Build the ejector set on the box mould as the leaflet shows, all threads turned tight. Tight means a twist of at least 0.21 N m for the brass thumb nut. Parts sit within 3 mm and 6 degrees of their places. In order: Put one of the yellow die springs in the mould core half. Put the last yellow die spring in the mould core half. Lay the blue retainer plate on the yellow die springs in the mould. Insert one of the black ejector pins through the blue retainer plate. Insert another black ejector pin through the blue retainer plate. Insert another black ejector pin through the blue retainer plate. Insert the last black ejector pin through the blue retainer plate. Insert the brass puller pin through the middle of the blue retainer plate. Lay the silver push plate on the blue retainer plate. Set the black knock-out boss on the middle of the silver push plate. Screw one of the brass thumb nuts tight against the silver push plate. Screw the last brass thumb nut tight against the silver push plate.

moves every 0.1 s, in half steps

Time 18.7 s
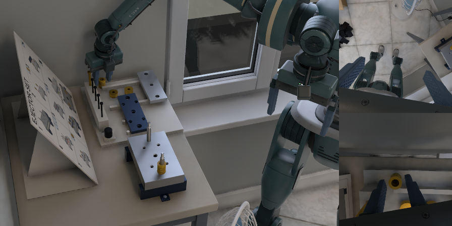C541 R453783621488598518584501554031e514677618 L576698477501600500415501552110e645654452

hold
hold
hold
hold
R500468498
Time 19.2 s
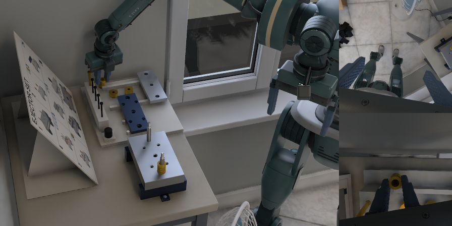C541 R453783621488598518584501554022e514677618 L576698477501600500415501552110e645654452

R505436492
R515420473500498500500
R528424449500494500500
R538440426500492500500
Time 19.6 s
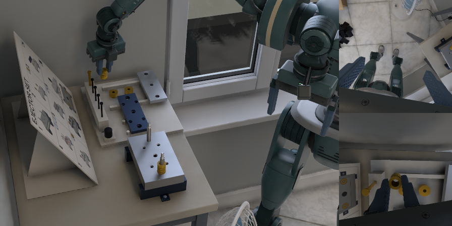C541 R457768615487598517583501556022e519665619 L576698478501600500415501552110e645654452

R544460410500492498500
R547470405500492498500
R549472403498490498500
R551472403498490500500e505484494
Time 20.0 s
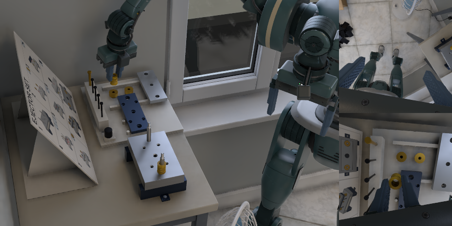C541 R467760594486598517579501561022e521657617 L576698477501600500415501552110e645654452

R549472405500490500500
R547474405500490500500
R547474405500492498500
R549474403500492498500
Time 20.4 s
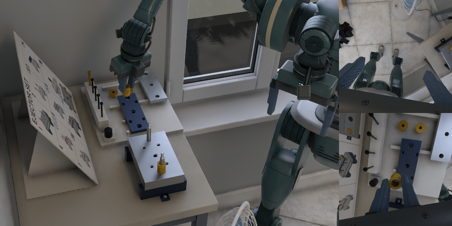C541 R477754574485598516575501567022e520656615 L576698477501600500415501552110e645653452

R549474405498490500500
R549474403498490500500
R547474405500490498500
R539482418500490500500e464556476
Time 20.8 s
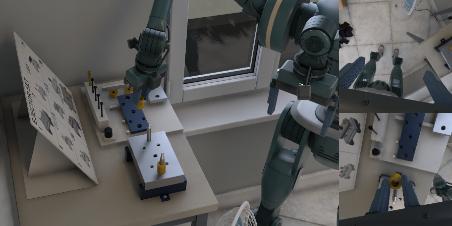C541 R488748553484598515570500572022e514664611 L576698478501600500415501552110e645653452

R532490433500492500500e469548472
R526496447
R516508466498498500500
R506516485498498500500
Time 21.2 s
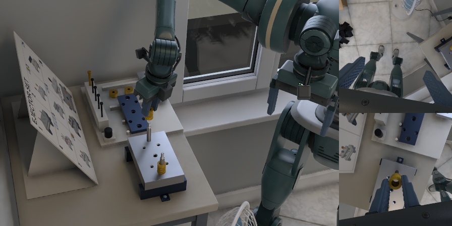C541 R494748542484598514567500574022e509671605 L576698477501600500415501552110e645654452

R501510494
hold
hold
R500506502
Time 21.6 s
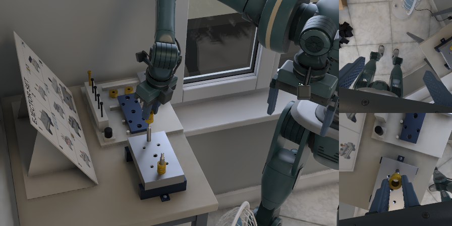C541 R494749541484598514567501574022e508670604 L576698477501600500415501552110e645654452

R500512504
R500518502
R500522500
R500524500
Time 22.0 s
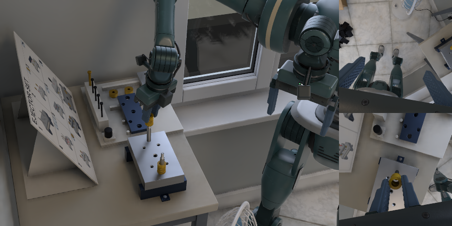C541 R494753541484598514567501574022e508671604 L576698478501600500415501552110e645654452

R500526500
R500532500
R500540500
R500546500
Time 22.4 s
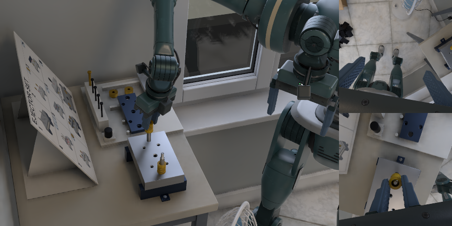C541 R494760541484598514567501575022e507672601 L576698477501600500415501552110e645654452

R500546500
R500536500
R500524500
hold
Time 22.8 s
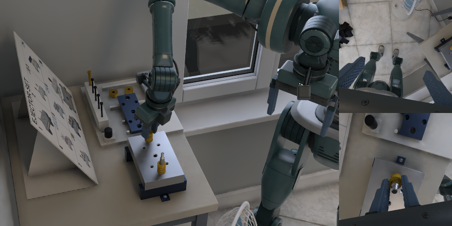C541 R494768541484598514567501575022e505673596 L576698477501600500415501552110e645654452

R500502500
R500500500
hold
R500500500500500502513
hold
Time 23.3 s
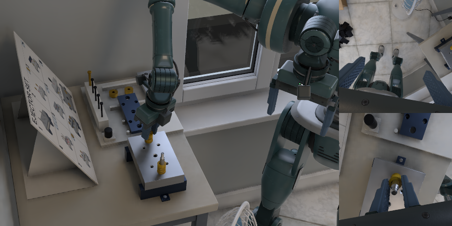C541 R494768541483598513567501575023e505673596 L576698477501600500415501552110e645654452

R500500500500500500500
hold
R500496500
R500472500
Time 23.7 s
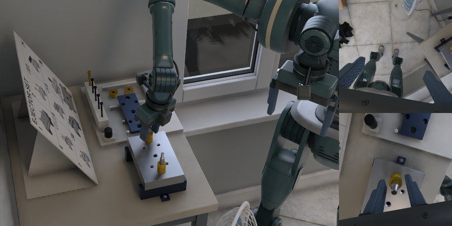C541 R494768541483598513567501575035e505673596 L576698477501600500415501552110e645654452

R502446500
R502422500
R499416506500502500540
R493450525498508498540e519498542
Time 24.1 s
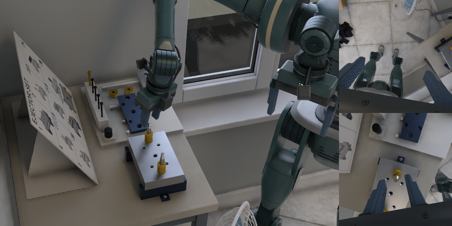C541 R494753542483598513567502574035e508672605 L576698477501600500415501552110e645654452

R487494547498514498540e522480535
R481520560496520498532
R478534570496524498500
R477544580496526498500
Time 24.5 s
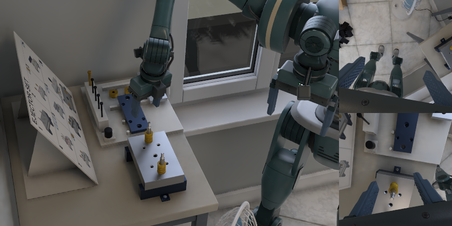C541 R490755554487598512576502565071e513665611 L576698477501600500415501552110e645654452

R477550584496528496500
R475550584496528496500
R475550584496528498500
R477550582496526498500
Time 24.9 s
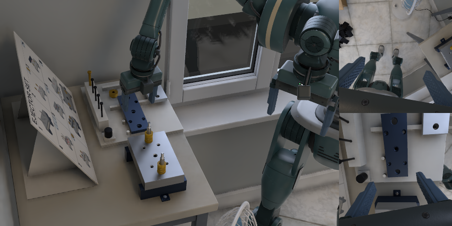C541 R485766572492599511588502547076e517661613 L576698477501600500415501552110e645654452

R480550570498522498500
R484550553498518498500
R491540529500510498500
R497524510
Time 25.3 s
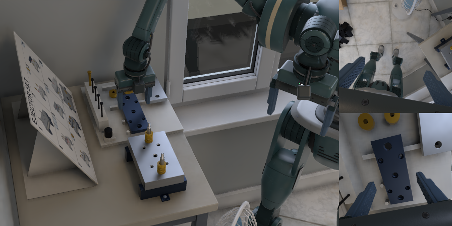C541 R481776584496599511594500535076e516664614 L576698478501600500415501552110e645654452

R500510500
hold
hold
hold
R500504498
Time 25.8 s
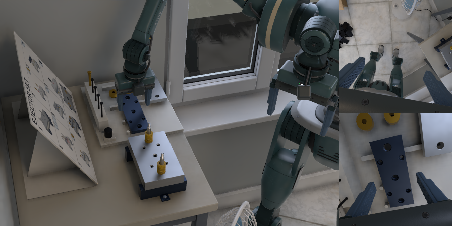C541 R481778584495599511593500535076e515665614 L576698477501600500415501552110e645653452

R498510496
R498522498
R498532502
R498532504
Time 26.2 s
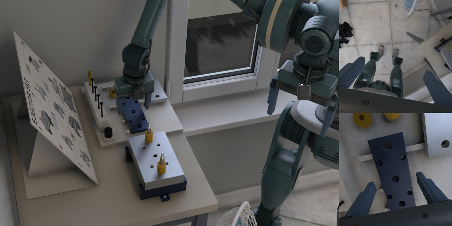C541 R481782583495599511594500535076e514669614 L576698477501600500415501552110e645653452

R500524504
R500512502
R500504500
hold
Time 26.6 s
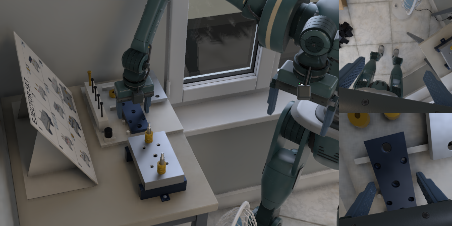C541 R481785584495599511593500535076e513672614 L576698477501600500415501552110e645653452

R500500500500502500460
R500500500500502500460
R500500500500500500460
R500500500500500500460
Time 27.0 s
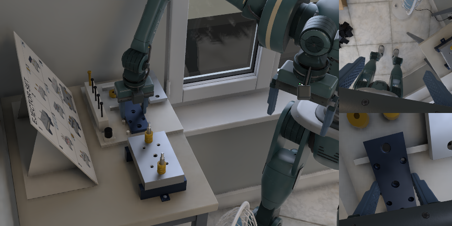C541 R481785584496599511594500535058e513672614 L576698477501600500415501552110e645653452

R500500500500500500460
R500500500500500500490
R500500500500500500490
R500500500500500500490
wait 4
R500470496
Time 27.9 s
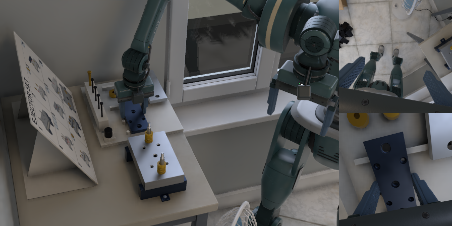C541 R481785584496599511594500535058e513672614 L576698477501600500415501552110e645654452

R503438492
R501408490
R504390486
R504386482
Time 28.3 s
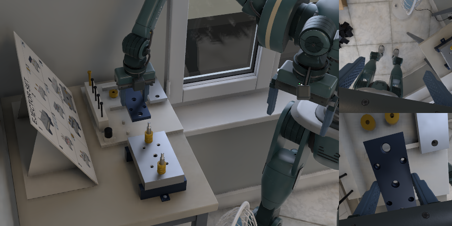C541 R481769582496599511594500535058e518659614 L576698477501600500415501552110e645653452

R509394473
R518418448498500500500
R523444422494502499500
R527470404494502499500
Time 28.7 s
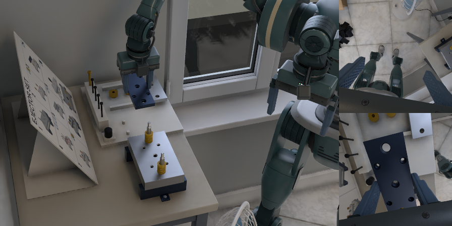C541 R485752571496599509594501534058e523651614 L576698478501600500415501552110e645653452

R529486397494502497500
R531494397494502497500
R531494399492502499500
R529494405492500499500
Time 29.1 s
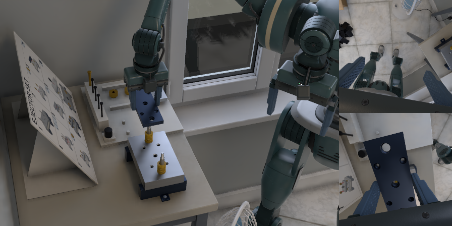C541 R492751549498600505595501532058e514660609 L576698477501600500415501552110e645653452

R526492412494500499500e464548466
R523496416494502499500e469520448
R523502416492502499500e476492427
R520508432
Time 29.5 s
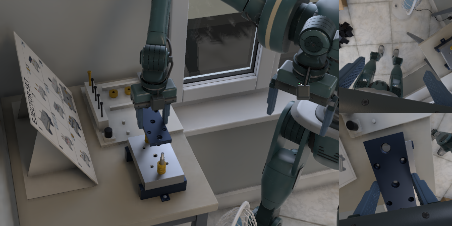C541 R497752531499600502595501531058e508665598 L576698478501600500415501552110e645653452

R510512461496500500500
R504508486
R500500496
hold
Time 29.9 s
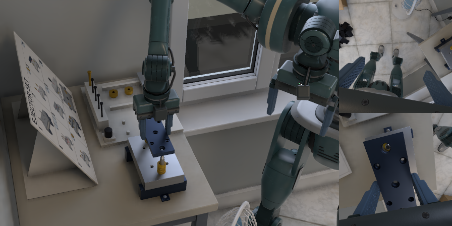C541 R499755527499600500595501531058e506664592 L576698478501600500415501552110e645653452

hold
hold
hold
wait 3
R502498500
